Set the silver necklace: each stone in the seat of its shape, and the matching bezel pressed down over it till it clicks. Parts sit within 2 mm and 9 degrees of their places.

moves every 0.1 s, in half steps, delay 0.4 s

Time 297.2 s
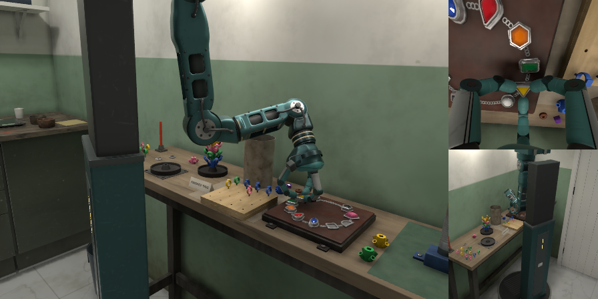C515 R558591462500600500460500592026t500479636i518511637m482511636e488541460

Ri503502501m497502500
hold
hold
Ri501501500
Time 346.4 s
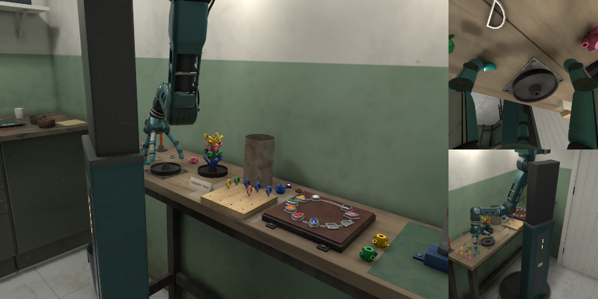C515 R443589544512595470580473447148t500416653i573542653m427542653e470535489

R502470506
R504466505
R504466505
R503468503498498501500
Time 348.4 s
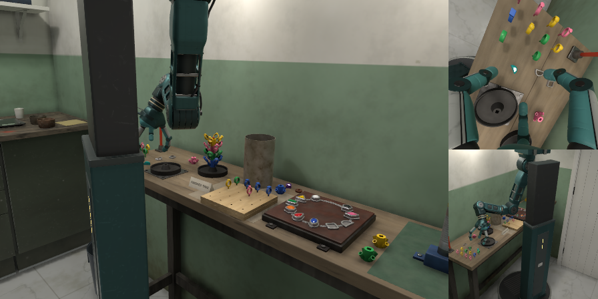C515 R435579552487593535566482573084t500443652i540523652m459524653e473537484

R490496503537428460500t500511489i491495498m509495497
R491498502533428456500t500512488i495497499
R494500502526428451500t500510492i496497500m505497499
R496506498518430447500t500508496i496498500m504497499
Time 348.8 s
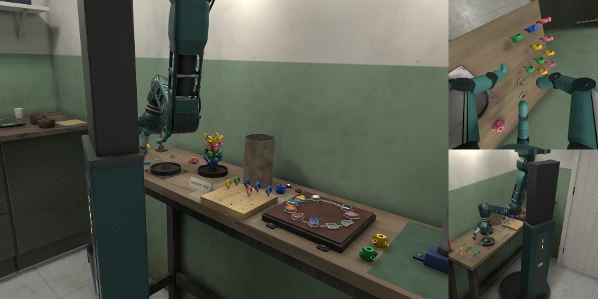C515 R432578554477580556514446583055t500456650i527515638m472516639e472538478

R498510494511430446500t500506499
R497514490504428446500t500505500m502499500
R497518487496428446500t500505500
R498524486488430447500t500502500m501500500
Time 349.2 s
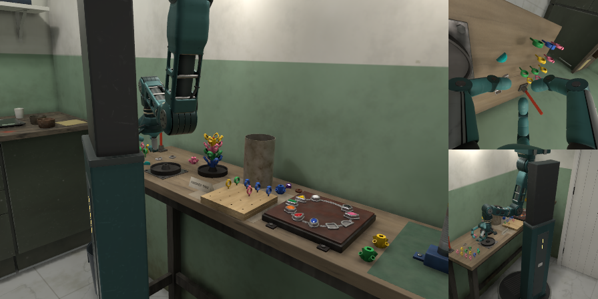C515 R430577554471576559452436559033t500471637i520511636m480512637e470539476

R498526486483428449500t500502499i498499499m502499499
R498528489475426453500t500500499i499500500m501500500
R499528493469428458500t500501499i499499499m502499499
R498528501469426464500t500502500i501501500m499500500
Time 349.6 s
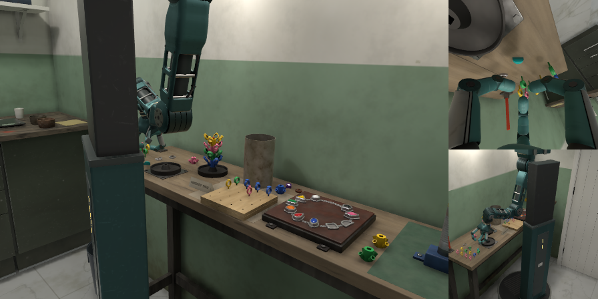C515 R430581552476587544408465519025t500477637i517510636m482510636e467538477

R498526510471426472500t500502501
R499520517479440481500
R499514520489456491500
R498508513496472495500
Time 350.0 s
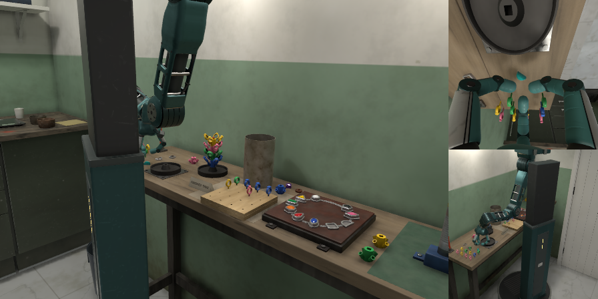C515 R430589549493599512407498462023t500479636i516509636m484509636e459534484

R498504504499486498500
R498502501
hold
hold
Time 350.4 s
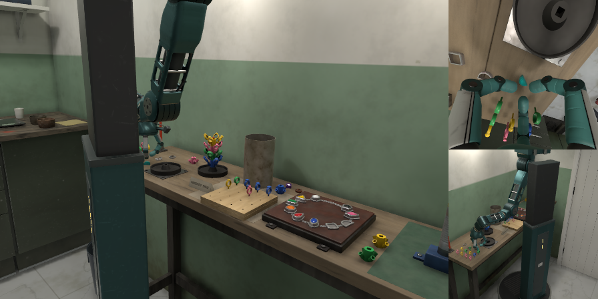C515 R429592552500600500425500433023t500480637i517510636m483510636e457532488

hold
hold
hold
hold
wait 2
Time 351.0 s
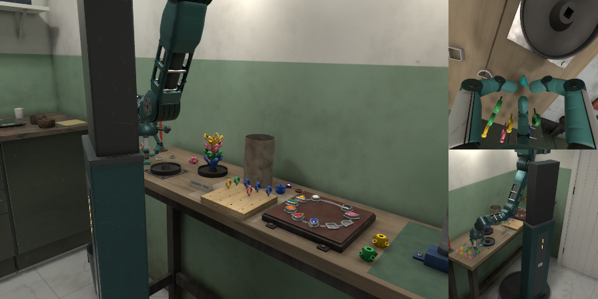C515 R429592552500600500428500431023t500480637i517510636m483510636e457532488

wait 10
R500512500500498500500
R500526500500496500500
R500530500
R500528500
R500520500
R500510500
hold
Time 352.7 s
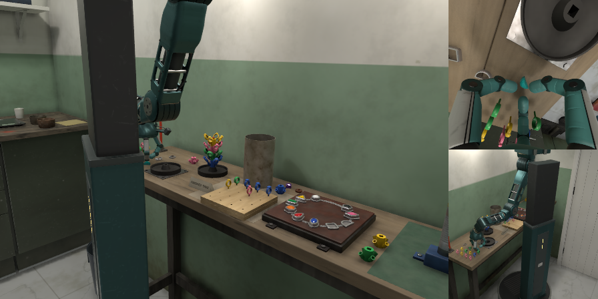C515 R429595552500600500429500430023t500480637i517510636m483510636e457532488

hold
Rt500503500i498499500m502499500
Rt500505500i496498500m504498500
hold
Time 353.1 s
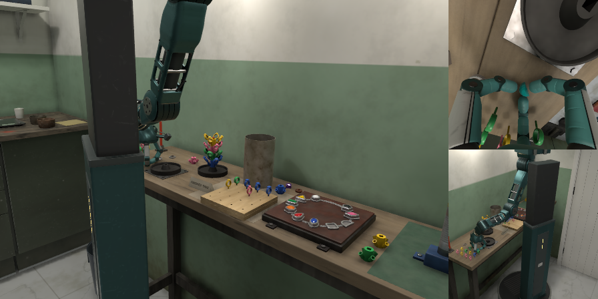C515 R429600553500600500429500430023t500480637i517510636m483510636e456532489

Rt500504500i496498500m504498500
Rt500504500i496498500m504498500
Rt500499500i500500501m504498500
R500502500t500500499i499499499m501499499
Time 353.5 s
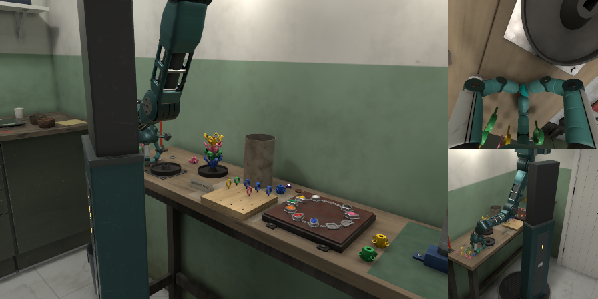C515 R429600553500600500429500430018t500484636i515509636m485509636e456532489

Rt500502498i496498497m503498497
hold
Rt500502499i497498498m501499499
Ri498499499
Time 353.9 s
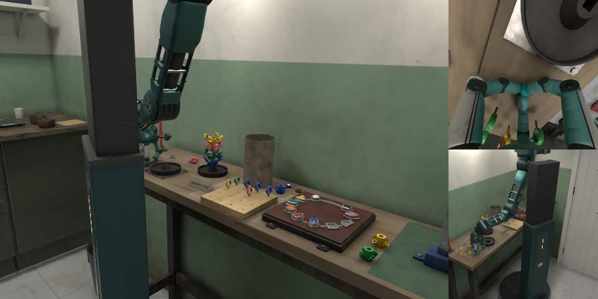C515 R429600553500600500429500430013t500485637i513508637m488507637e456532489

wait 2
R500488500
R503474497
R510454484504506502500
R521440466508512501500
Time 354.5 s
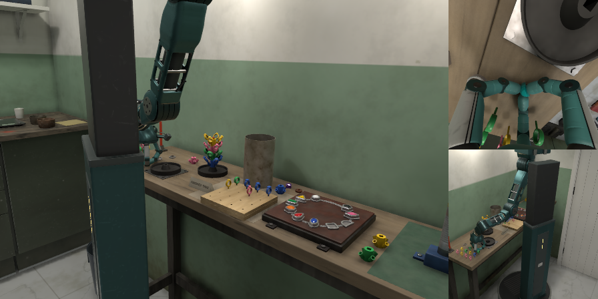C515 R429600553500600500429500430012t500486636i513507636m488507636e456532489

R540438436514514498500i498498498
R559440412520516499500i497498498m502499498
R575446401523518499500i497498498
R585454403523518496500i497498498
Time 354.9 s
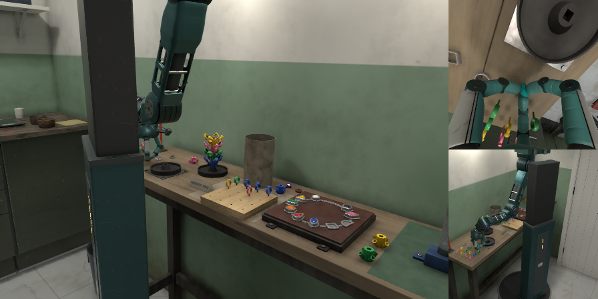C515 R431592550500600502427501432013t500486636i513508636m488507636e458533486

R595460411522518495500
R602462420522520495500
R610466429519524494500
R615470438516526491500
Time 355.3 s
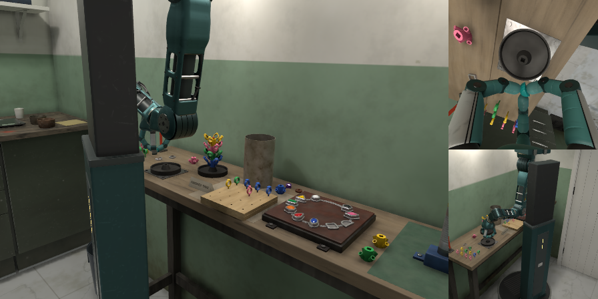C515 R444580532502598518419512442013t500486636i513507636m488507635e471540468

R619470445513532491500
R621468451513538491500
R622466458513546491500
R621464462513556491500
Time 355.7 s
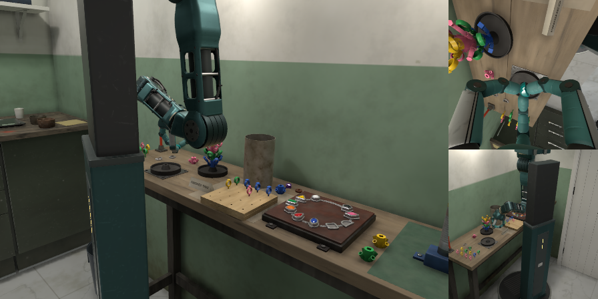C515 R467572516509594532412523458013t500486636i513507636m488507635e490540449

R619462463513566491500
R618462462518574490500
R613466463525582492500
R609474464530588492500
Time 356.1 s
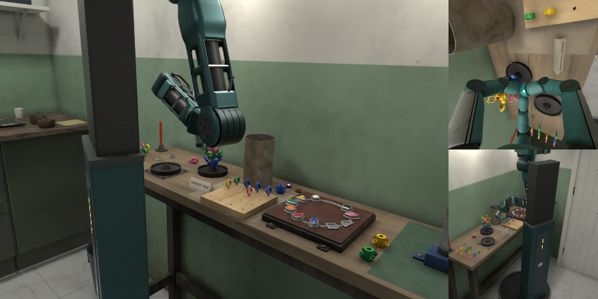C515 R494564506525590536405530490013t500486636i513507636m488507635e500535433

R602486462536588496500
R592500460541584499500
R584514459547582499500
R575524459551580501500
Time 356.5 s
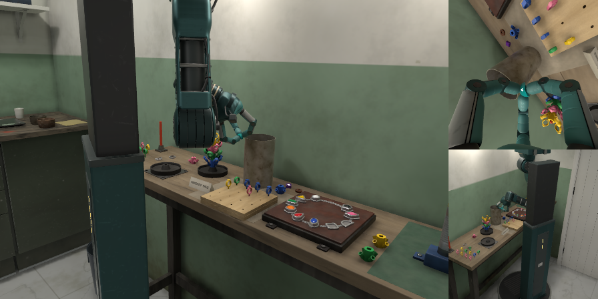C515 R519556497548583528417531547013t500486636i513507636m488507635e486534426

R568532457554578504500
R564536458556576507500
R558540460558574509500
R553542460558572509500
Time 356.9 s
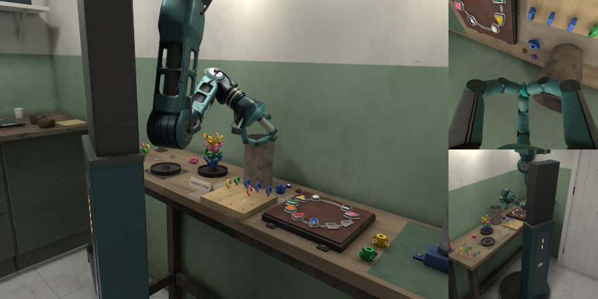C515 R539557488563575519463507593013t500486636i513507636m488507635e471537435

R548542461558572509500
R544538462558572509500
R541536465558572509500
R538534467558572509500
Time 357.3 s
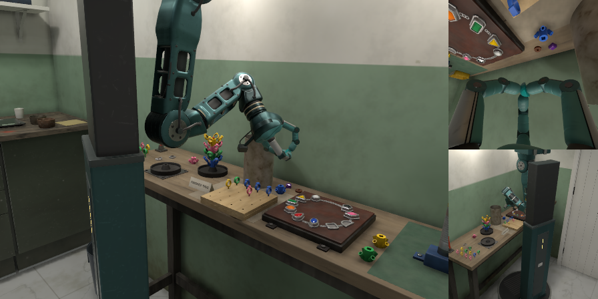C515 R553565478568572513519465592013t500486636i513507636m488507635e468539447

R536530469559572510500i497497498m501498500
R535528470557572511500i497497498
R532526470556572513500i497497498
R529522467554574514500i498497498m502498499
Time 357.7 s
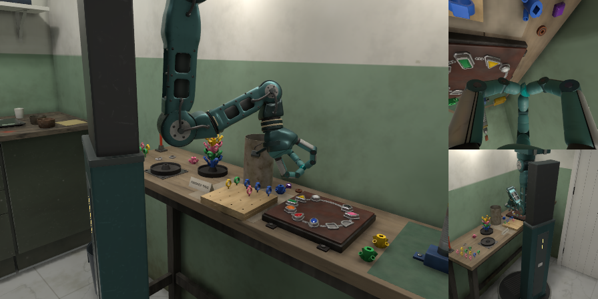C515 R562574470569572507562436546013t500486636i513507636m488507635e472541455

R528518465551574519500i498497498m502498499
R526516462549574524500i498497498m501498499
R523514459545574530500i498497498m501498499
R522510455540574537500i498497498m501498499
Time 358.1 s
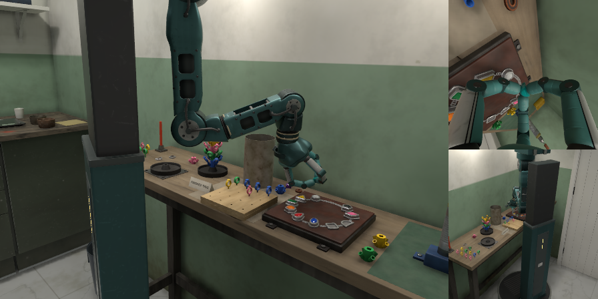C515 R570580463565576501574437477012t500486636i513507636m488507636e480541458

R519506449534574542500i498497498m501498499
R517506440529574546500i498497498m501498499
R512508431522576547500i498497498m501498499
R510510426515574545500i498497498m501498499
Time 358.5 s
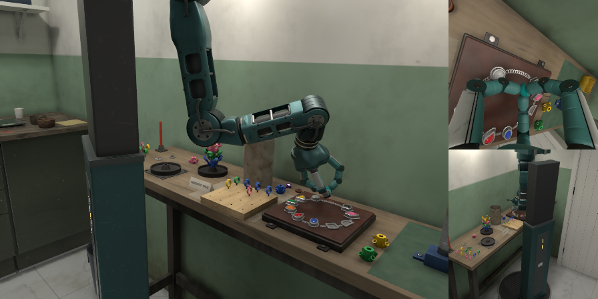C515 R575584454548588497554469422012t500486636i513507636m488507636e491540456

R502510432509560532500t500502499i498497498m501498499
R500510445503544519500i498497498m501498499
R498508464499526508500i498497498m501498499
R497504481500512503500i498497498m501498499
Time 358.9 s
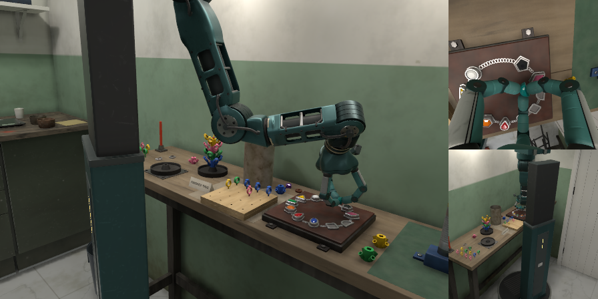C515 R577586440513599499506498400012t500486636i513507636m488507636e507536448

Ri498497498m501498499
Ri498497498m501498499
R500500500i498497498m501498499
Ri498497498m501498499
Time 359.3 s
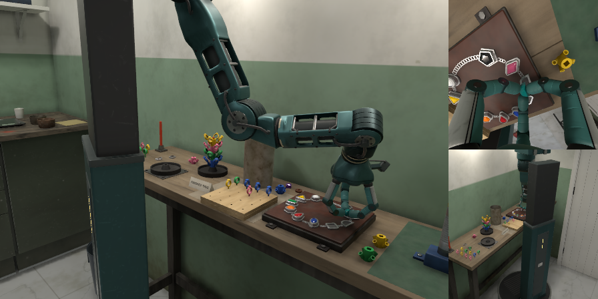C515 R577588430500600500478500403012t500486636i513507636m488507636e514532442

Ri498497498m501498499
Ri498497498m501498499
Ri498497498m501498499
Ri498497498m501498499
Ri498497498m501498499
R501508502500498500500i498497498m501498499
R501514502500496500500i498497498m501498498
R500516500i498497498m501498498
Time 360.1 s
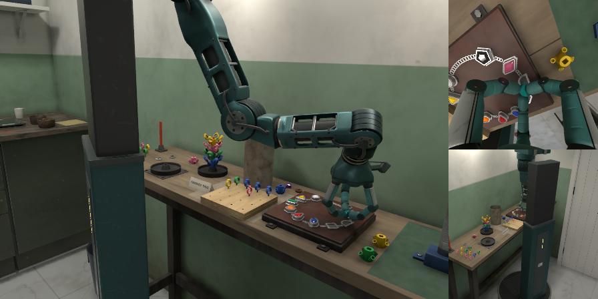C515 R577588429500600500477500403012t500486636i513507636m488507636e514532441

R502514499i498497498m501498499
R502512499i498497498m501498499
R500508500i498498499m501499499
Rt500501500i499499500m500499500
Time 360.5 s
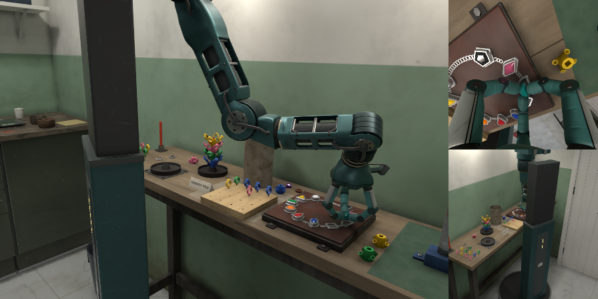C515 R577590429500600500479500402012t500486636i513507636m488507636e514532441

Rt500499500i501500500m499500500
Rt500498500i501501500m499501500
Rt500497500i502501500m498501500
Rt500497500i502501500m498501500
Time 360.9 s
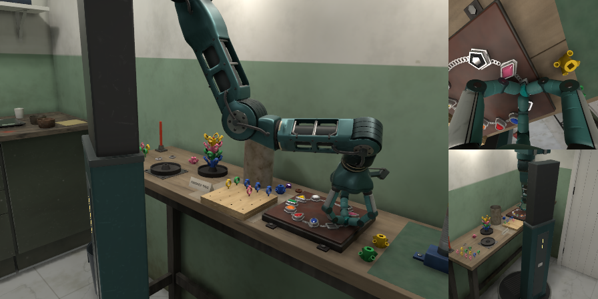C515 R577592429500600500479500402012t500486636i513507636m488507636e514532441

hold
Rt500498500
hold
hold
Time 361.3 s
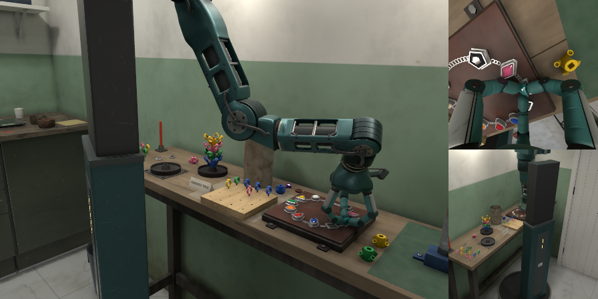C515 R577592429500600500479500402016t500484636i515508636m486508636e514532441

hold
R500484500
R498466504i501501500m499501500
R490448522500502497500t500499500m498501500
R477438544500506494500
R459438572503506492500
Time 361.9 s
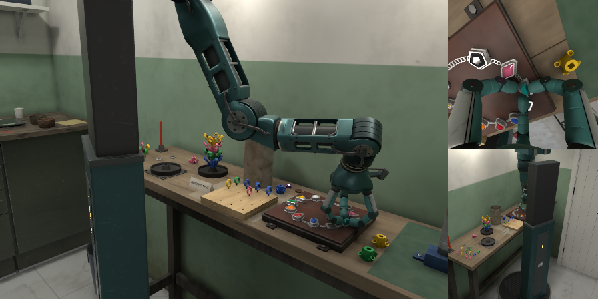C515 R577592429500600500479500402020t500481636i516509637m485509636e514532441

R446442594505502490500
R440444605508500491500
R437446607509498492500
R435450606508494493500
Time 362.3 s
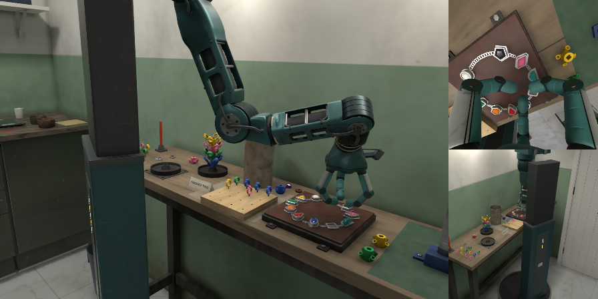C515 R574580436503600500476501403022t500480636i517510637m483510636e510535444

R434450604507492496500
R433452603507488499500
R430456605504484502500
R427462605503478503500
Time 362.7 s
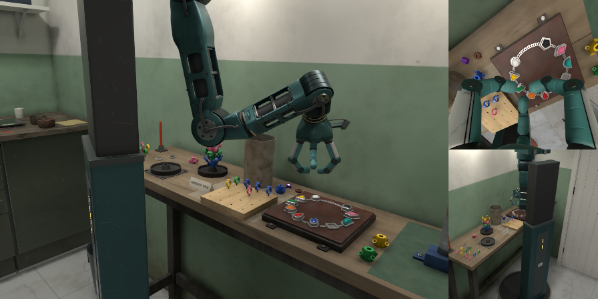C515 R561568459510599505477507403022t500480636i517510637m483510636e495540454

R424468605502474506500
R421478605499472508500
R417484603498470510500
R413490601498466510500
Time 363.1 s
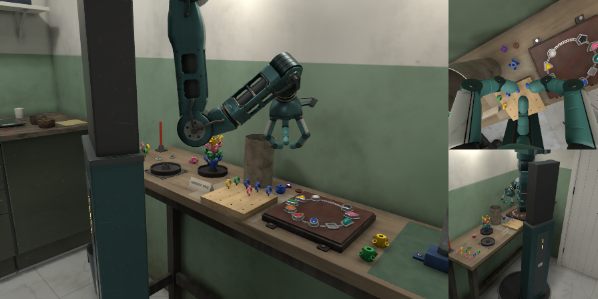C515 R544557484510599509490510401023t500480636i517510637m483510636e483541458

R409494600498466507500
R405496598498466504500
R401498593497464503500
R400502589496464501500
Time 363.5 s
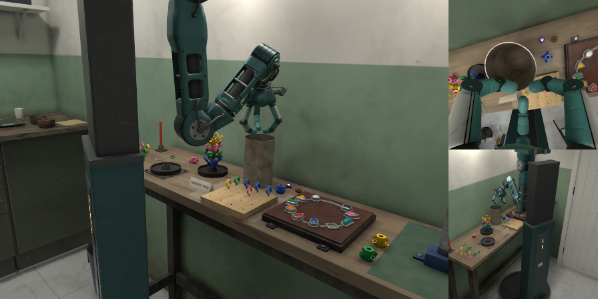C515 R528553503504600508508508401023t500480636i517510637m483510636e483541459

R397508586497466500500
R394514586499464498500
R392520583499464498500
R393530579497464500500
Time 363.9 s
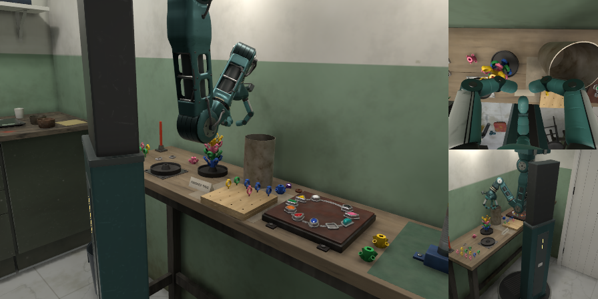C515 R507553524500600505534505406023t500480636i517510637m483510636e485541464

R395540574497462500500
R397550570500462500500
R399562566500462500500
R403574559498462501500
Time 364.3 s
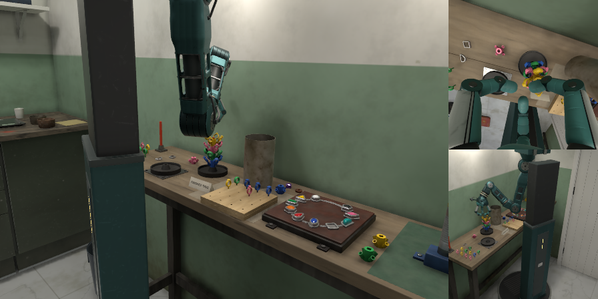C515 R484556541501600502557501418023t500480636i517510637m483510636e484540473

R409582554500462503500
R413586549503464503500
R419586544503466503500
R437570534501472502500
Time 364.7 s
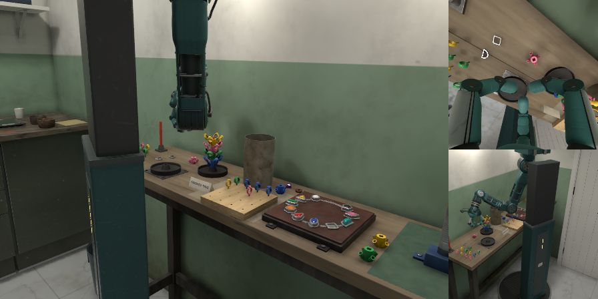C515 R462568556502600500578499437023t500480636i517510637m483510636e479537484

R457550524501480502500
R473530515501488502500
R487514506
R494504502501498502500
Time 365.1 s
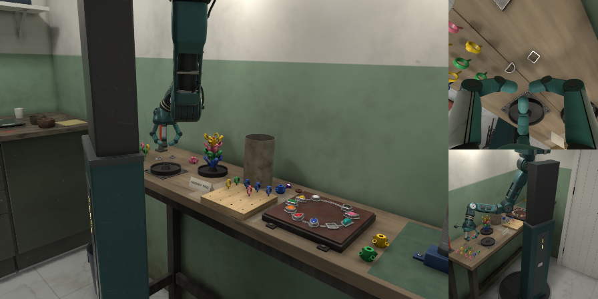C515 R444586566501600499591499460023t500480636i517510637m483510636e474533493

hold
hold
hold
hold
